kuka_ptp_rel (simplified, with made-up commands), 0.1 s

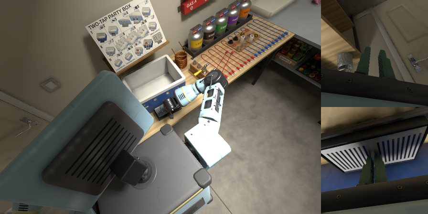R joints 101 56 -124 119 -140 57 -90, 440 -295 68, 43 -5 -90, 11 99 -1, 5. L joints 42 78 -14 131 67 -91 7, 410 408 304, 49 10 -87, 47 81 36, 18. Torso joints 497. Base. Camera -70 -101 1079, 47 -13 -87, -54 -83 -16

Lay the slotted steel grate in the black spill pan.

R: PTP_REL {A1 -0.03, A2 -0.03, A3 0.00, A4 -0.07, A5 0.03, A6 -0.05, A7 -0.03}
R: GRIP(0.0)
L: PTP_REL {A1 0.10, A2 -0.12, A3 -0.09, A4 -0.05, A5 -0.07, A6 -0.10, A7 -0.03}
